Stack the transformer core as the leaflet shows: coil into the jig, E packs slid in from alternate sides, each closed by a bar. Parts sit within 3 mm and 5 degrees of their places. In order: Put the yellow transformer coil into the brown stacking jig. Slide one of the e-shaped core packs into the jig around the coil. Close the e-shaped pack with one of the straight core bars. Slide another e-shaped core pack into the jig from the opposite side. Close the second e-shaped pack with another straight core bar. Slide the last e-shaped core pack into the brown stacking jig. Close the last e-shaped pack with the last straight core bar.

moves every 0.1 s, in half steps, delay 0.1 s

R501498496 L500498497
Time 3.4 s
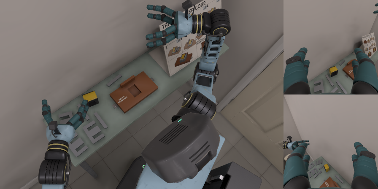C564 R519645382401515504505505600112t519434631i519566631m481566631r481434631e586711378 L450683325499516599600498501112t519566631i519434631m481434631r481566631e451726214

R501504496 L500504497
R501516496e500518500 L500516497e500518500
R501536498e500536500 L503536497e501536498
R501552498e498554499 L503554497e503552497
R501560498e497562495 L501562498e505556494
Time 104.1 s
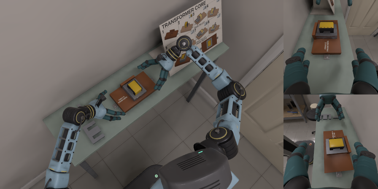C564 R528734385437564457444500583112t519434631i519566631m481566631r481434631e616718356 L482746351560564548562501422112t519568630i519431630m481434631r481566631e440727252

L416498398498504499500i500502501
L417500399
L426506409498504499500
L438512422
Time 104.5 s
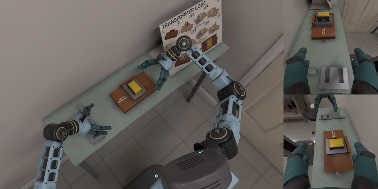C564 R528734385437564457444500583112t519434631i519566631m481566631r481434631e616718356 L468746333560564547561501421112t519566631i519434631m481434631r481566631e434726234

L456522444500504500500
L473530466
L488528482
L496520494
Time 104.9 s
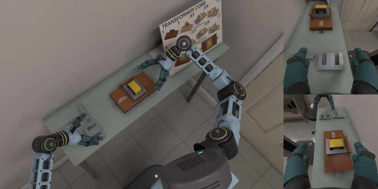C564 R528734385437564457444500583112t519434631i519566631m481566631r481434631e615718356 L461750325561564546560501420112t519566631i519434631m481434631r481566631e433726224

L500510496
L501506498
hold
hold
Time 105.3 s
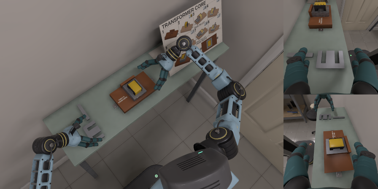C564 R528734385437564457444500583112t519434631i519566631m481566631r481434631e615718356 L460752324561564546560501420112t519566631i519434631m481434631r481566631e433727223

hold
L499520497t500499500i500501500m500502500r500499500
L499538497501502498500t500494502i500509503m500509503r500491503
L499546497t500499500i500501500m500501500r500498500
L500538500t500493502i500511503m500511503r500489503
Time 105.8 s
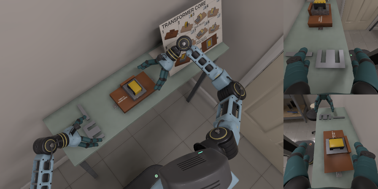C564 R528734385437564457444500583112t519434631i519566631m481566631r481434631e615718356 L460755324562564546559500420112t519564632i519436632m481436631r481565632e434728223

L501526498t500502499i500497499m500498499r500503499
L501516498t500495501i500507502m500508502r500493502
Lt500503499i500495498m500495498r500505498
L501504498
